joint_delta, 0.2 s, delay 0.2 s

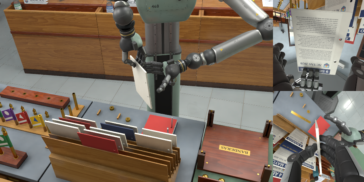R joints 127 43 -116 120 -69 29 53, 449 -168 432, -6 15 -99, -40 90 16, 0, tips 0 -9 143, 23 8 146, 0 8 146, -23 8 146. L joints 62 39 -109 119 23 -9 -36, 449 -118 344, 36 -93 -10, 93 36 -1, 126, tips 0 92 134, 23 -91 136, 0 -91 136, -23 -91 136. Torso joints 889. Base. Camera 1560 -166 1165, -78 -1 -62, 4 100 -6

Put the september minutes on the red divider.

R500501500500500500500499t500515493i500486493m500487493r500485492 L498483505486498496504500t500500500i500500500m500500500r500500500 B500500500
